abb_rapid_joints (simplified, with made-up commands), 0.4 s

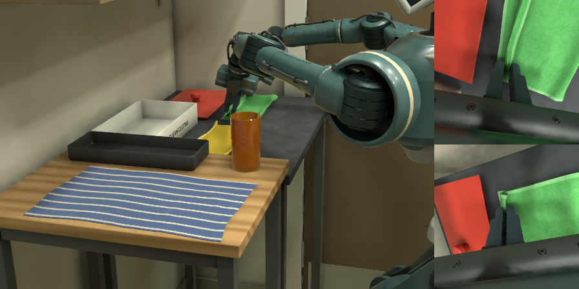R joints 98 14 -114 41 96 -52 -89, 746 -190 31, 54 -1 -84, -74 -48 -47, 3. L joints 99 -6 -111 41 100 -66 -14, 656 -24 28, 35 -5 -94, -82 -49 -28, 10. Torso joints 258. Base. Camera -605 1241 547, 68 -65 -33, -70 -72 -3
T_ROB_R: MoveAbsJ [97.6,14.3,-114.4,40.9,95.6,-52.3,-88.6], v10, fine, tool0;
T_ROB_R: g_MoveTo 3.4;
T_ROB_L: MoveAbsJ [98.8,-5.8,-110.8,40.6,99.8,-66.4,-14.3], v10, fine, tool0;
T_ROB_L: g_MoveTo 10.4;
Set_torso [257.7];
Set_base [0.0,0.0,0.0];

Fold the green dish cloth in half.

T_ROB_R: MoveAbsJ [96.8,11.3,-113.3,36.1,93.7,-49.0,-88.7], v80, fine, tool0;
T_ROB_R: g_MoveTo 23.1;
T_ROB_L: MoveAbsJ [99.1,-5.1,-109.5,37.9,98.7,-65.0,-17.6], v80, fine, tool0;
T_ROB_L: g_MoveTo 23.4;
